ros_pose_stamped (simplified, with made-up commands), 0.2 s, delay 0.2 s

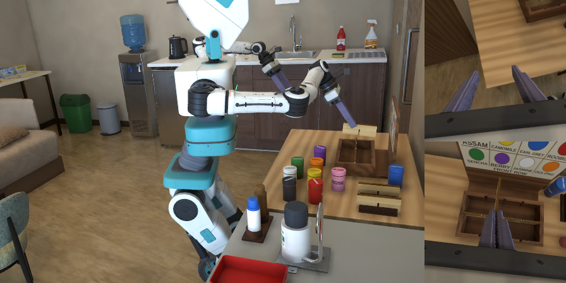R 599 36 954, 51 -13 -85, -24 -97 0, 3. L 371 395 1010, 54 -20 -82, -34 -94 0, 70. Base. Camera 262 -1449 1459, -14 93 -35, 99 12 -8
right_pose: {position: {x: 0.5993, y: 0.0363, z: 0.9535}, orientation: {x: 0.954, y: -0.117, z: 0.274, w: 0.035}}
right_gripper: {position: 0.0027}
left_pose: {position: {x: 0.3713, y: 0.3951, z: 1.0101}, orientation: {x: 0.939, y: -0.165, z: 0.296, w: 0.053}}
left_gripper: {position: 0.0698}
base: {forward: 0.0000, left: 0.0000, turn_left: 0.000}

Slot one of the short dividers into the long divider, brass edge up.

right_pose: {position: {x: 0.5991, y: 0.0677, z: 0.9196}, orientation: {x: 0.956, y: -0.114, z: 0.270, w: 0.031}}
right_gripper: {position: 0.0002}
left_pose: {position: {x: 0.3713, y: 0.3951, z: 1.0100}, orientation: {x: 0.939, y: -0.165, z: 0.297, w: 0.053}}
